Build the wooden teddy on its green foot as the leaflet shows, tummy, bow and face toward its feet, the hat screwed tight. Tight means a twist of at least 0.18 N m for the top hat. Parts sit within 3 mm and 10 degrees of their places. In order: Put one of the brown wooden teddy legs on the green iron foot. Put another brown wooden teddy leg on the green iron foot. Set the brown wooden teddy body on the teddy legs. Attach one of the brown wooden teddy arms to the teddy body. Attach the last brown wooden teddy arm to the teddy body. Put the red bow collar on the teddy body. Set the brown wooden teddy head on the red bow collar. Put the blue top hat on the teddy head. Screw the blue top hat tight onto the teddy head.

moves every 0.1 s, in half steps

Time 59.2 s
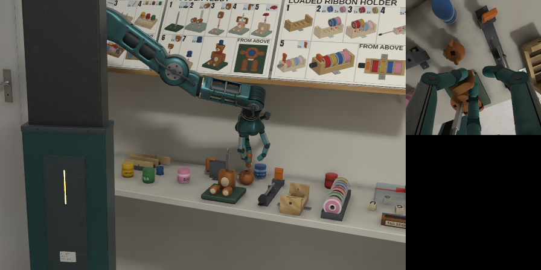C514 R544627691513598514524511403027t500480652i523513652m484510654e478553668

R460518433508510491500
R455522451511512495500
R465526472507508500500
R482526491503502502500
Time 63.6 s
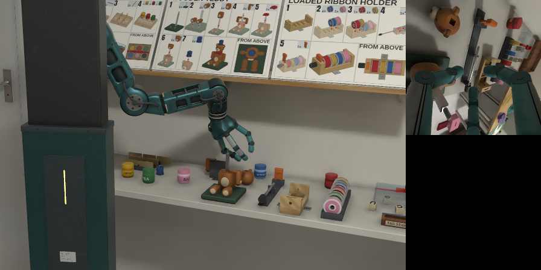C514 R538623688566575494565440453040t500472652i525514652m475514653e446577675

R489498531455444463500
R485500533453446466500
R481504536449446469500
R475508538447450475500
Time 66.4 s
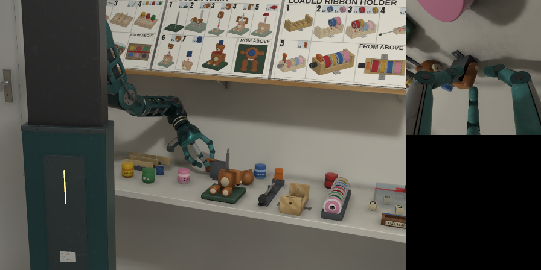C514 R506644730555583501493503600040t500472652i525514652m475514653e433578698

hold
hold
hold
Rt500504501m503498501
hold
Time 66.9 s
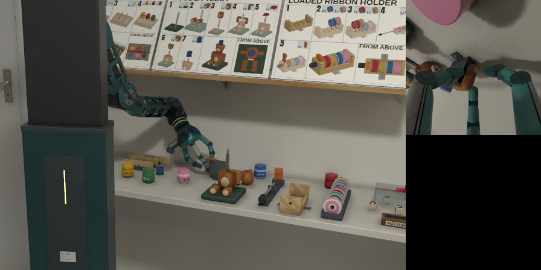C514 R506645731555584501492503600038t500474653i525514652m476514653e433577698

Rt500504501
Rt500505499m503498500
Rm504498500
Rm504498500
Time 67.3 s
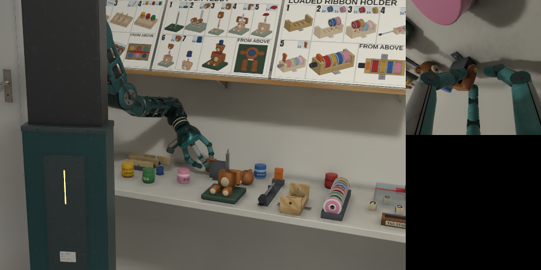C514 R506645730555584501492503600032t500479652i525514652m480512654e433577698

Rt500502500m504498499
Rm505497499
hold
hold
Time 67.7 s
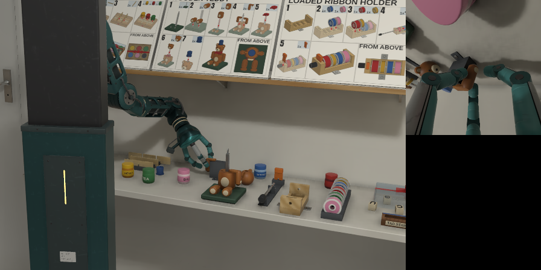C514 R506644730555584501492503600029t500480653i525514652m483510654e433577698

Rt500502500m505497498
Rt500503500m506497498
R500500500m506496497
R500498500t500504498
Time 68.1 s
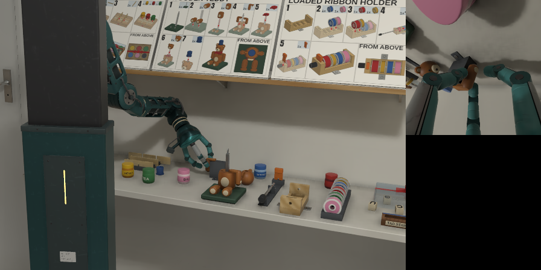C514 R506644730555584501492503600029t500480653i525514652m483510653e433577698

R500496500m506496497
R500492500
R500488500
R500486500
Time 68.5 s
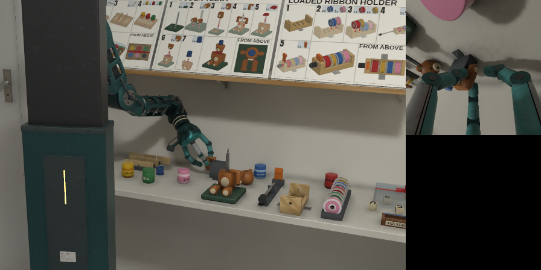C514 R506642730555584501492503600028t500480653i525514652m484509653e433578698

R498486499
R494480498
R486472496499500502500
R472464484499500504500
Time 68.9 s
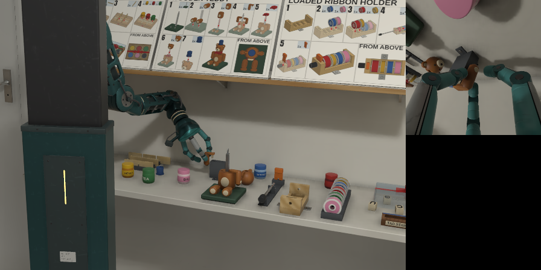C514 R504637730554584501492504600028t500480653i525514652m484509653e431579696

R463462469498498503500
R475466443497496498500
R493472419498494492500
R516482396501494491500
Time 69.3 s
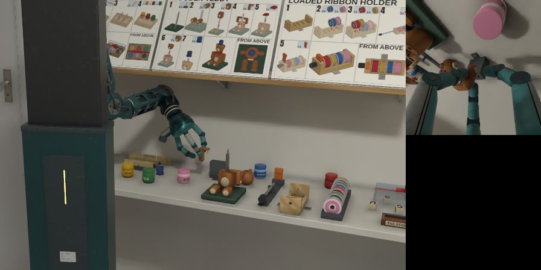C514 R500631719555583502490505599028t500480653i525514652m484509653e423583685

R533490385500494493500
R539498389501496498500
R538506403499498504500
R534514427499502504500
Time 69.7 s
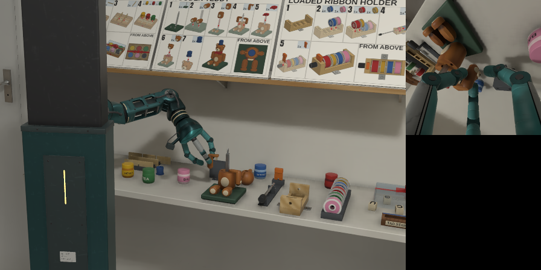C514 R508631693555583505486504599028t500480653i525514652m484509653e417585674

R530520450501502503500
R520524473501502503500
R510522488
R505514496
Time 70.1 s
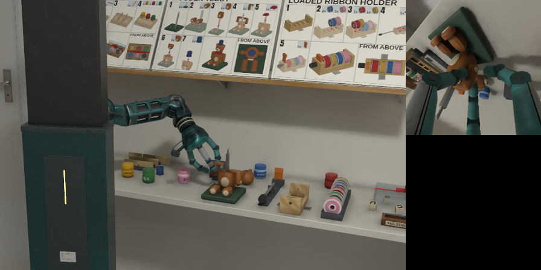C514 R511635688554584505487503599028t500480653i525514652m484509653e419585674

hold
hold
hold
R501500503497504501500
R502502504493510503500
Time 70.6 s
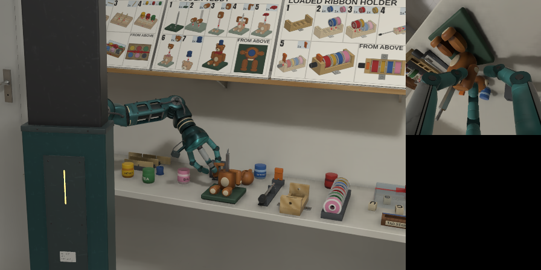C514 R512636688554584503488504599028t500480653i525514652m484509653e419585675

R502506504492510504500
R502510504
R499512502
R500512500
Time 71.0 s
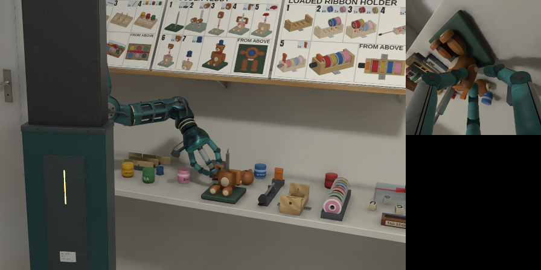C514 R512637688552585498493507599028t500480653i525514652m484509653e422584677

R500512500500500500500
R500510500
R500508500
hold
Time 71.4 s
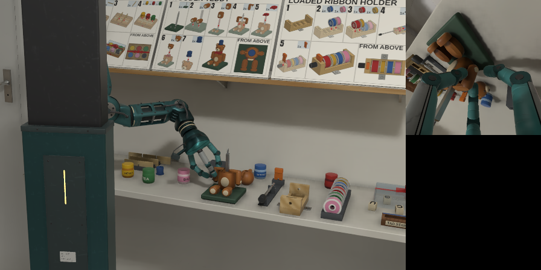C514 R512640688552585498493507599028t500480653i525514652m484509653e423584677

R500502500
hold
hold
Rt500501500m501499500
Rt500501500m501500500
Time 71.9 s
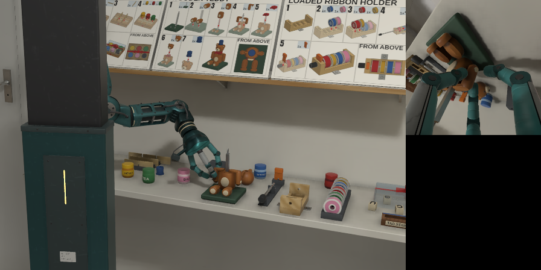C514 R512640688552585498493507599028t500480653i525514652m484509653e423584677

Rt500499500i501500500m499500500
Rt500499500i502501500m499501500
Rt500498499i503502500m498501499
Rt500497500i503502500m498501500
Rt500491499i507504500m491505499
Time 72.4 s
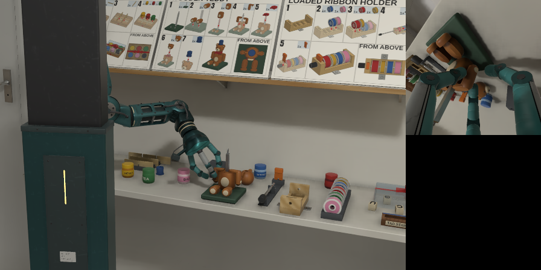C514 R512640688552585498493507599033t500477653i527516652m482510653e423584677

Rt500487500i511506500m486508500
Rt500484500i514508501m484509500
Rt500488500i510506500m488507500
Ri504502500
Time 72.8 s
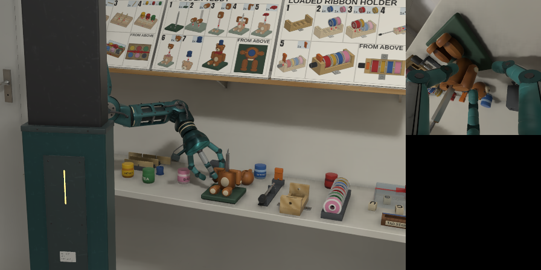C514 R512640688552585498493507599061t500463653i538522653m469518653e423584677

Ri499500500
R500492500i497498500
R500474500i496498500
R496456502498498499500
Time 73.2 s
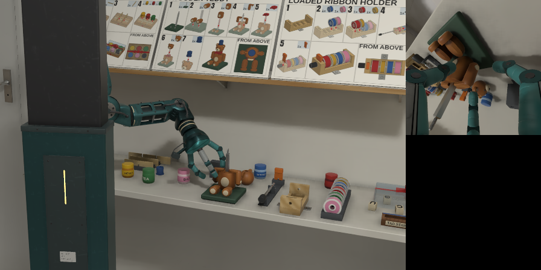C514 R512638688552585498493507599068t500459652i538522653m464521653e422584677

R489444509498492496500
R474442521496480492500
R451448542491462489500
R430456562486450488500
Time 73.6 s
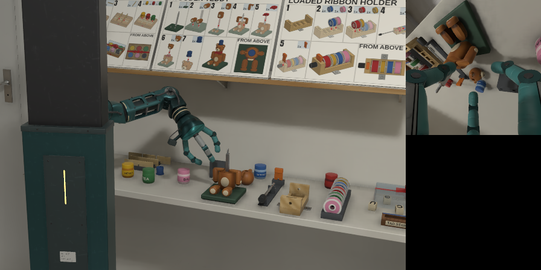C514 R506626693556583503478512597067t500459652i537521653m464521653e415585673

R415468578484442492500
R408482585482438498500
R405494590480438501500
R405500590482440502500
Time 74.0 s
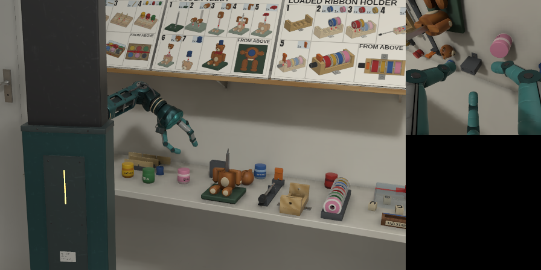C514 R487621711555582516440525576067t500459652i537521653m464521653e406585663

R403504589481440504500
R400508587482440505500
R397510588483438503500
R396512585484436502500
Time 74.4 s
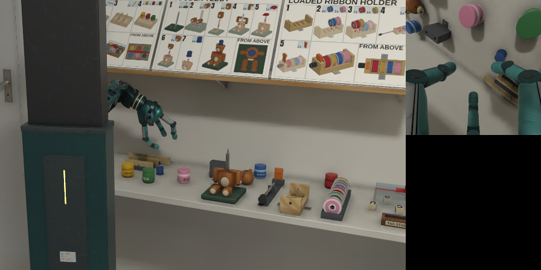C514 R468622728545586525416531544067t500459652i537521653m464521653e408584659

R394514581486434503500
R393516578487432501500
R392516577488432500500
R390518576488432500500
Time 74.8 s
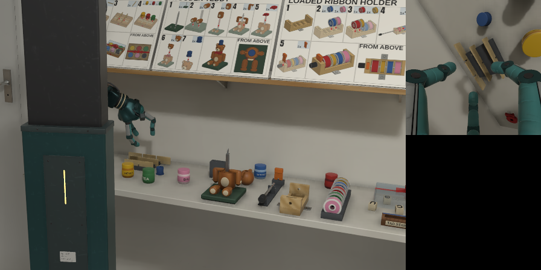C514 R445624745531589534406535496067t500459652i537521653m464521653e412584660

R388520575487432498500
R388522572485432497500
R386524571483434496500
R386528571481434497500
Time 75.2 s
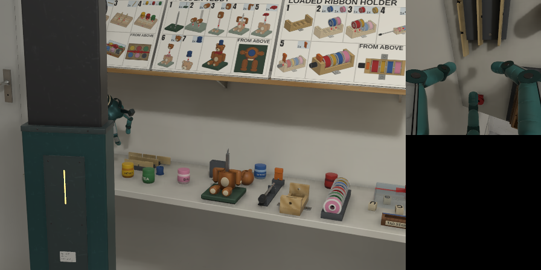C514 R418629763515593535424533444067t500459652i537521653m464521653e412585669

R388532572476434496500
R392534570473438497500
R398540567468442498500
R410544560466450501500
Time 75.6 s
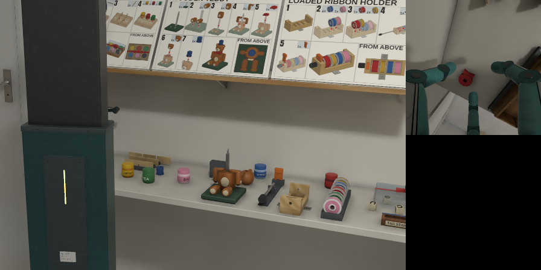C514 R395637777505598519459520411067t500459652i537521653m464521653e406583687

R433548547469462504500
R456546531475474505500
R476538518485486505500
R489524509493494503500
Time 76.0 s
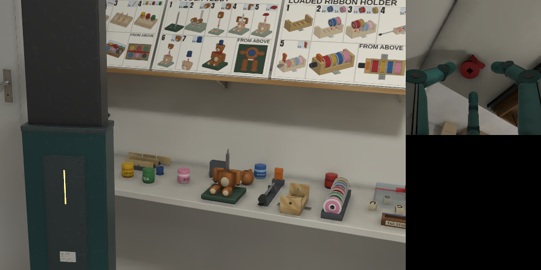C514 R384646784501600501479501402067t500459652i537521653m464521653e400578704

R496512502
R500502500499500502500
hold
hold
